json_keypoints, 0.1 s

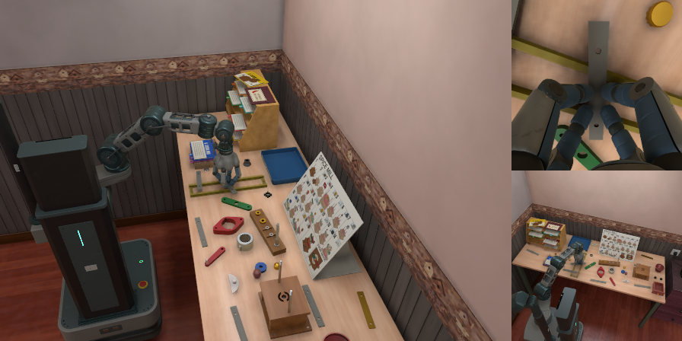R -83 -615 34, 0 0 -100, -46 -89 0, 19, tips 0 -19 159, 21 0 159, 0 20 159, -20 0 158. Base. Camera -1474 -342 1184, 76 -22 -61, -27 -96 1
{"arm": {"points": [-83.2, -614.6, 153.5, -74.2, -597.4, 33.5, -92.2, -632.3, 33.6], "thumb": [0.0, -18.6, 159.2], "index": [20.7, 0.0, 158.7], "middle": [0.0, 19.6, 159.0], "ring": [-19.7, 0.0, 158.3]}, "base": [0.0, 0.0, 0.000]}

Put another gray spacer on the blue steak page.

{"arm": {"points": [-83.2, -614.9, 155.0, -77.7, -604.4, 35.0, -88.7, -625.5, 35.0], "thumb": [0.0, 0.5, 149.0], "index": [-5.4, 0.0, 144.4], "middle": [0.0, -6.5, 143.8], "ring": [4.2, 0.0, 145.0]}}
